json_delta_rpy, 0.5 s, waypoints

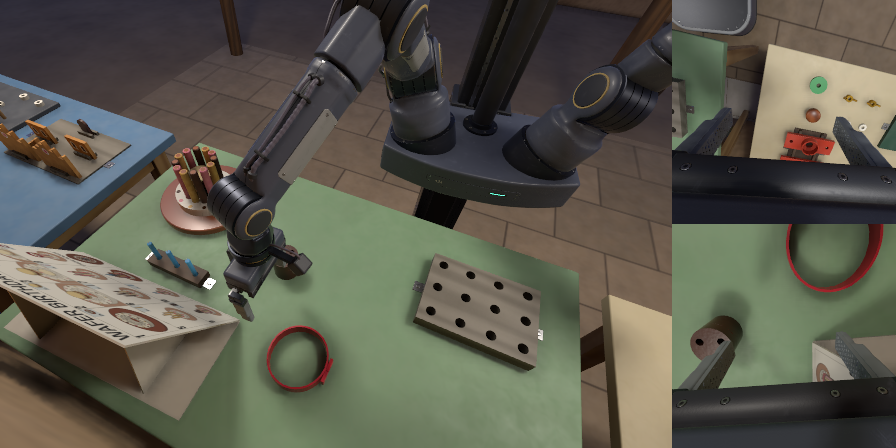R 566 -363 104, 0 0 -100, 100 -10 0, 110. L 330 439 265, 0 0 -100, 0 100 0, 110. Base. Camera 813 -169 659, -61 -16 -78, -28 96 3

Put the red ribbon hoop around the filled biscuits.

{"right": {"position": {"x": 69.9, "y": 64.8, "z": -35.3}, "rotation": {"roll": 0.1, "pitch": -0.2, "yaw": 4.7}}, "left": {"position": {"x": 0.1, "y": 0.1, "z": -0.1}}, "base": {"forward": 0.2, "left": 0.0, "turn_left": 0.0}}
